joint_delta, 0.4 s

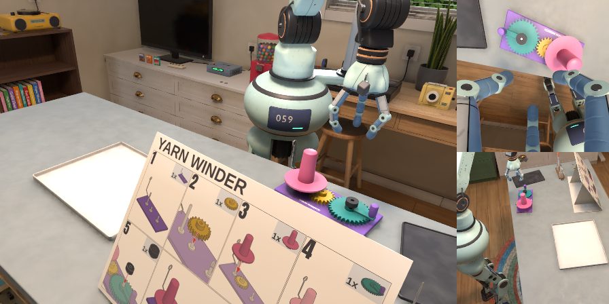R joints -14 24 106 -1 45 153, 466 116 210, 1 1 -100, -74 -67 -1, 63, tips 0 -39 146, 34 20 146, -34 20 146. Torso joints 317. Base. Camera 1210 -110 515, -88 -8 -47, -11 99 4

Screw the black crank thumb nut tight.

R500478527500499500501t500500500i500500500m499500500 B500500500
